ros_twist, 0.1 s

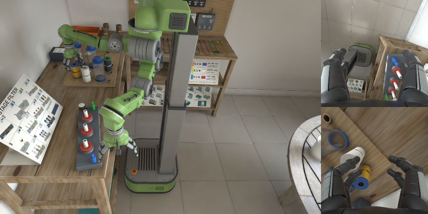R 564 -229 153, -2 1 -100, 64 77 0, 65, tips 19 -41 146, 18 41 146, -18 41 146, -18 -40 146. L 180 510 222, 0 0 -100, 98 20 0, 126, tips 18 74 147, 18 -74 147, -18 -74 147, -18 74 147. Base. Camera 76 1009 965, -8 -73 -68, -100 4 8

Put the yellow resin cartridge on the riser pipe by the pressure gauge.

right_twist: {linear: {x: 0.073, y: -0.196, z: 0.013}, angular: {x: 0.01, y: 0.00, z: 0.09}}
right_gripper: {position: 0.066}
right_thumb: {thumb_x: 0.000, thumb_y: 0.000, thumb_z: 0.000}
right_index: {index_x: 0.000, index_y: 0.000, index_z: 0.000}
right_middle: {middle_x: 0.000, middle_y: 0.000, middle_z: 0.000}
right_ring: {ring_x: 0.000, ring_y: 0.000, ring_z: 0.000}
left_twist: {linear: {x: 0.001, y: -0.004, z: 0.002}, angular: {x: 0.00, y: 0.00, z: 0.00}}
left_gripper: {position: 0.126}
left_thumb: {thumb_x: 0.000, thumb_y: 0.000, thumb_z: 0.000}
left_index: {index_x: 0.000, index_y: 0.000, index_z: 0.000}
left_middle: {middle_x: 0.000, middle_y: 0.000, middle_z: 0.000}
left_ring: {ring_x: 0.000, ring_y: 0.000, ring_z: 0.000}
cmd_vel: {linear: {x: 0.000, y: 0.000}, angular: {z: 0.00}}
